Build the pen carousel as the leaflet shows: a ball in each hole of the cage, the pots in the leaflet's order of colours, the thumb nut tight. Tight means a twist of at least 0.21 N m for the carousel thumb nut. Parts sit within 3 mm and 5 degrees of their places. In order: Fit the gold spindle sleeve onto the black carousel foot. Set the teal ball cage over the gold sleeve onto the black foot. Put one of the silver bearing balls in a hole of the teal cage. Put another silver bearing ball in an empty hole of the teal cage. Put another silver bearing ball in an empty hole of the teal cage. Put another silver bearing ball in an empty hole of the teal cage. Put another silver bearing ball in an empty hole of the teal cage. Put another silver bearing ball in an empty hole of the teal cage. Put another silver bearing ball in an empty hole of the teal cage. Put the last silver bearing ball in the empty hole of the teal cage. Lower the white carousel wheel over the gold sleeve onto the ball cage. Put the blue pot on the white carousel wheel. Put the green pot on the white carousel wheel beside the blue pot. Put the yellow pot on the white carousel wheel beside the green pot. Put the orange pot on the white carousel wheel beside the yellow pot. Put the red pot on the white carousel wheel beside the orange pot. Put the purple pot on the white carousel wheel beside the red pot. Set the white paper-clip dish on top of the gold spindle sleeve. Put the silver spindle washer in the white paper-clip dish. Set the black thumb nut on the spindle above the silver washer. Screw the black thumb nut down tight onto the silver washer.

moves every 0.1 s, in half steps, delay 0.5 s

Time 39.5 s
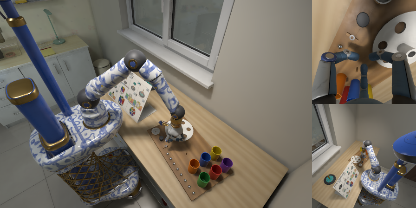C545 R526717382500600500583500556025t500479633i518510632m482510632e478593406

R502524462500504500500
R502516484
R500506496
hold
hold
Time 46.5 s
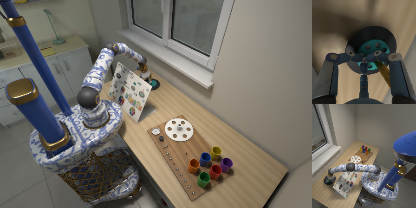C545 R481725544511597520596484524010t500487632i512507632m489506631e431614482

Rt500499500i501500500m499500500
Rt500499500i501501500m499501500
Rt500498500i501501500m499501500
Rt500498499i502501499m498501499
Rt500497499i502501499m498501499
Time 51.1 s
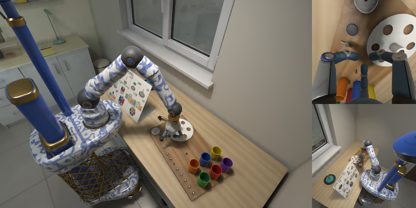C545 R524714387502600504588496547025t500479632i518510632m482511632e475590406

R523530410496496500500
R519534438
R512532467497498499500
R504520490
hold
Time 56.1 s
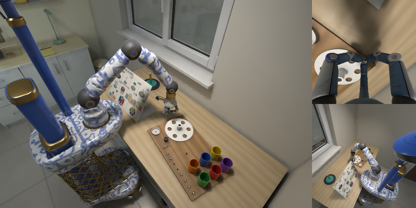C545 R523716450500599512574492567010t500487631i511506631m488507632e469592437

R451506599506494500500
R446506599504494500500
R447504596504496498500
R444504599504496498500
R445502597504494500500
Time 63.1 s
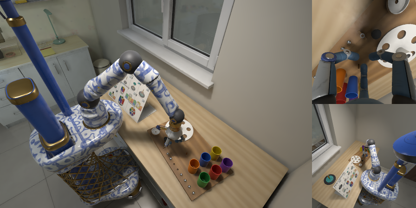C545 R524711375500600507570495571025t500479633i518511632m482510632e474589395

R550542433493504499500
R545544464
R529536488
R514520498e513522505
R505506502
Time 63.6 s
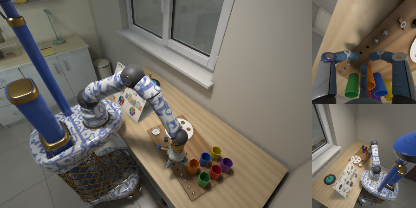C545 R525716346500600503572498570025t500479633i518511632m482510632e479601381

hold
hold
R500516500
R498532501
R498536501
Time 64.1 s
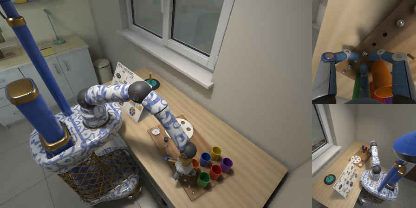C545 R534725339500600500572500569025t500479633i518511632m482510632e484611379

R498532501t500503500i498499500m502499500
R499520503t500506500i496498500m504498500
R501508502
R501502502t500504500i496498500m504498500
Rt500503500i496497500m504498500
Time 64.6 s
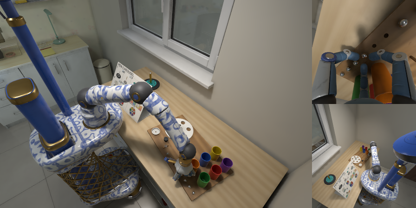C545 R533729339500600500572500569025t500479633i518511632m482510632e485614378

R500502500t500503500i496498500m499500500
Rt500504500i496498500m499501500
Rt500500499i498499498m503499498
Rt500502498i495497496m508496496
Rt500505496i492495493m512493493
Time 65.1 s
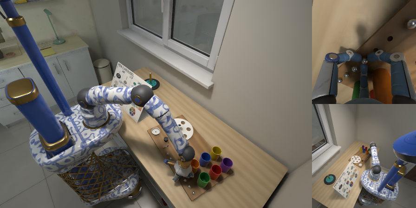C545 R533732339500600500572500569015t500486632i514508632m486508632e485616378

Ri491495494
R500498500m509495494
R498484501
R498464501
R496442502
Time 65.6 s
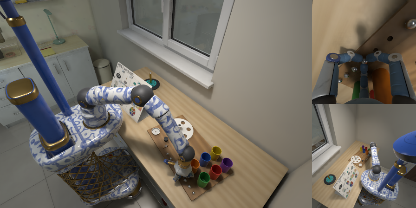C545 R533732339500600500572500569012t500487632i512507632m487507632e485616378

R490430506501496502500
R469432528502488504500
R452446555503478503500
R455462584504476505500
R468476605504478505500
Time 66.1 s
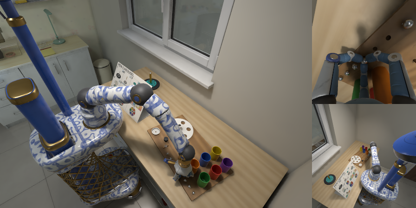C545 R533728339501600500572500569010t500488632i512506631m488507632e484611379

R483488614504480505500
R490494615504482505500
R494496615503484503500
R498498618503486503500
R500500617503486503500e499492559
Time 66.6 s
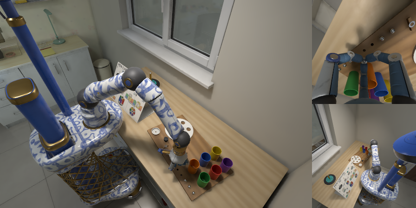C545 R524713353499600502562499579010t500488632i512506631m488507632e476594388

R501504615503486503500
R501506615505486502500
R501506615505488502500
R499506616503488503500
R499506616503486501500
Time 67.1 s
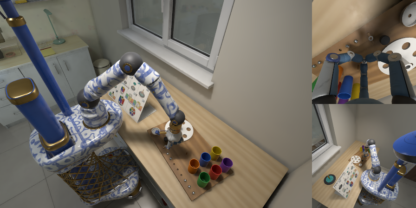C545 R522712383496600504549499587010t500488632i512506631m488507632e474588403

R498508614504486500500
R496510614504486500500
R493510613504488500500
R492508614504488500500
R489508613503488501500
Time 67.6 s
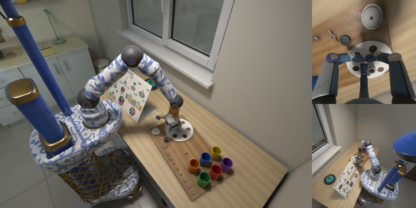C545 R522714414493600506538497592010t500488632i512506631m488507632e474589416

R487510614503488501500e494520557
R485510613504488500500e493522555
R482508612504486500500e491520551
R477506611504486500500e490520550
R476506612504488500500e489522550
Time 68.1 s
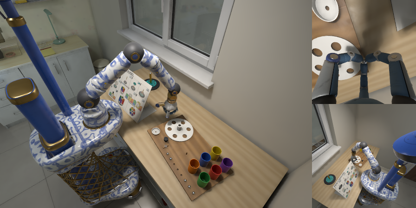C545 R521716444492599508527494596010t500488632i512506631m488507632e473593430

R473506611504488500500e488526549
R470506608504488500500e485526547
R466506610506488500500e483526548
R465504608506488500500
R463502609504486500500
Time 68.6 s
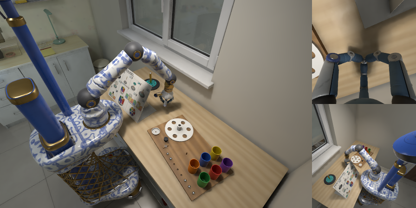C545 R516719474490599509515492599010t500488632i512506631m488507632e471599445

R463502607504486500500
R460500606504488500500
R457500605506488500500t500506496i491497495m508494495
R459504600506486500500
R463508592506486500500
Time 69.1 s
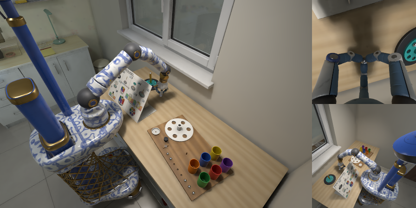C545 R508720504488599512504489599010t500487632i512506631m488507632e466607458

R470514569504492500500
R482518540503496501500
R492512516i492496495m510495494
R498504505502500499500
hold
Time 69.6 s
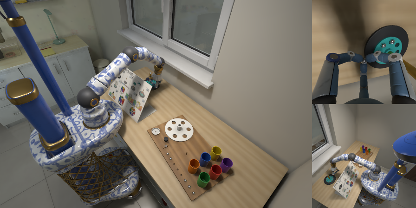C545 R497721531486598513491485599010t500488631i511507632m487506632e461619470

hold
R499514498
R499526498
R499528498
R500524500t500504497i494497496m508497495
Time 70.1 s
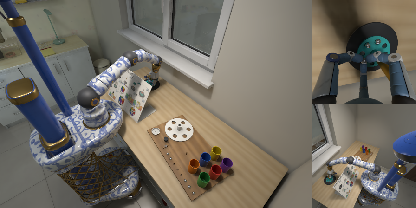C545 R494724539485598514489484598010t500488631i511507632m487506632e460624472

Rt500501499i498499499m503499499
Rt500499500i501500500m499500500
Rt500499500i501501500m499500500
Rt500498500i501501500m498501500
Rt500498500i502501500
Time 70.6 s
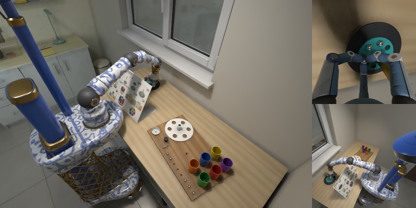C545 R494729539485598514489484598010t500488631i511507632m487506632e461627473

Rt500497499i502502499m497502499
Rt500497500i503502500m499501500
Rm499501500
Rt500498501
R500496500m500501500
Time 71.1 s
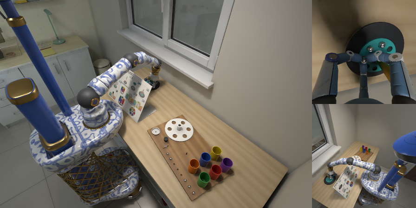C545 R494730539486598515489484598015t500485632i513508632m485507633e461628473

R499484498
R500472496
R509468479500502500500
R518474455497504499500t500498500i502501500m498501500
R531482429497504499500
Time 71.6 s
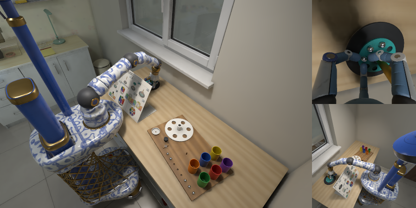C545 R494730539486598515489484598021t500482632i516510632m483509632e461627473

R539490408497504499500
R540496399496504500500e518454460
R538498395496506500500
R536498394496506500500
R536496389496504500500
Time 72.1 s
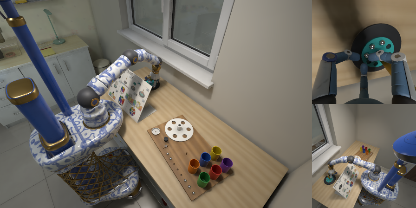C545 R496723533487598514490484598023t500480632i517510632m483510633e462617468

R532494391496504500500
R530494392497504497500
R529494393497504497500
R528492391496504500500
R525492390496506500500
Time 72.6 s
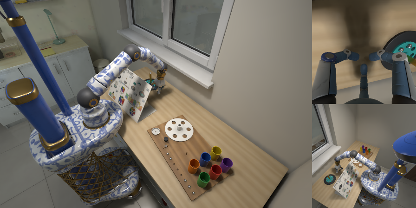C545 R506722505488598513495487599025t500479632i518511632m482510633e468606455

R521492389
R519490390497504499500
R518490388496506500500
R515488387496506500500e502480454
R513488386497504499500
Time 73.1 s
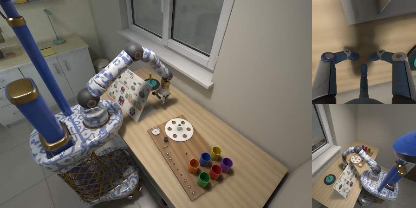C545 R514720476490599511499489599025t500479632i518511632m482510633e472597441

R508488390497504499500
R510488390497504499500
R507488388496504500500
R507488387496504500500
R504488386497506499500
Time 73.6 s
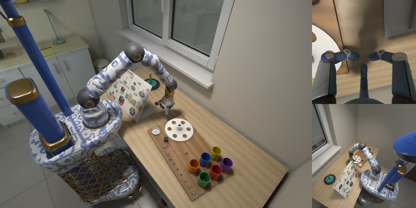C545 R519718446492599509504491600025t500479632i518511632m482510633e474591426

R505490387497506499500
R505488387497504497500
R503488388497504497500
R503490388497506499500
R503492388497506499500
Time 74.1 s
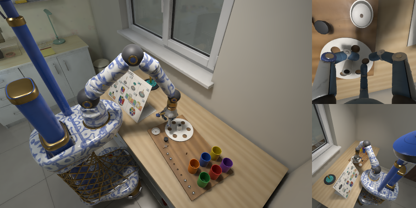C545 R521715416493599507507493600025t500479632i518511632m482510633e474588411

R504494386497504499500
R504494386497504497500e501514456
R507496387497506497500e504518457
R507496388495506498500e504522453
R512500389497506497500e506528448
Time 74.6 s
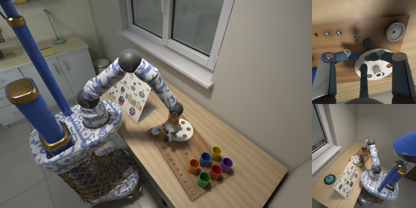C545 R521712386495600506512495599025t500479632i518511632m482510633e473588396

R515506387497506497500
R526514391497508497500
R537522402495508498500
R552538428494508496500
R560552457496508495500
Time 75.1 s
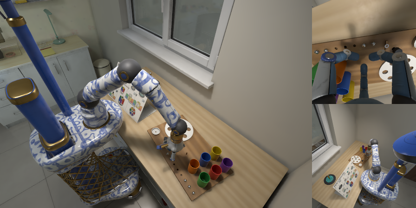C545 R523711356497600504517497599026t500479632i518511632m482510633e474593383

R547552482496506495500
R527542497
R510522504
hold
R501500502
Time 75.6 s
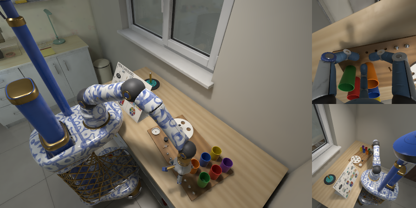C545 R533717332498600501523499597026t500479632i518511632m482510633e480611371

hold
R500502500
R500516500
R500530500
R502536499
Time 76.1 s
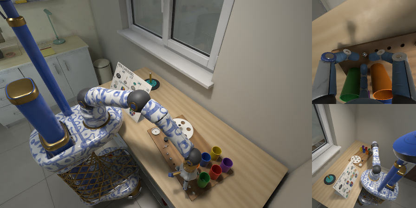C545 R538725331500600500525500597026t500479632i518511632m482510633e482616371

R500532500t500503500i498499500m502499500
R500520500t500505500i497497500m504498500
R500510500t500505500m504498500
Rt500504500i496497500m504498500
Rt500503500i496498500m504498500
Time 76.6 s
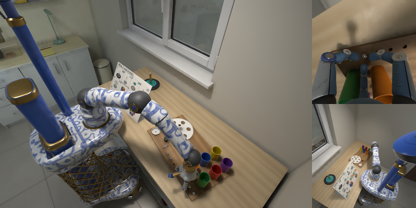C545 R538729331500600500525500597026t500479632i518511632m482510633e483620370

Rt500503500m500500501
Rt500504500i500501500m499500500
Rt500504500
Rt500499500i499500500m501500500
Rt500501499i495497498m505497498
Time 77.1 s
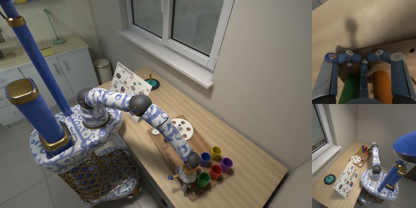C545 R538732331500600500525500597016t500485632i514508632m486508632e484622370

Rt500503497i492494495m509495495
R501498502t500506496i490494493m511494493
R500484500i491495494
R500464500
R498434501500502500500m509496494
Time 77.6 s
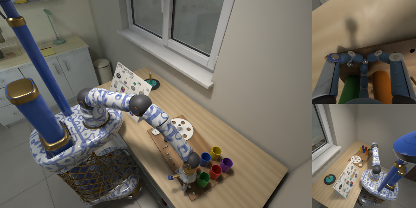C545 R538732331500600500525500597013t500488632i513508632m485508632e484622370

R497412508500504500500
R490406528502512499500
R486414554501520497500
R485438582501522497500
R486462601501522497500
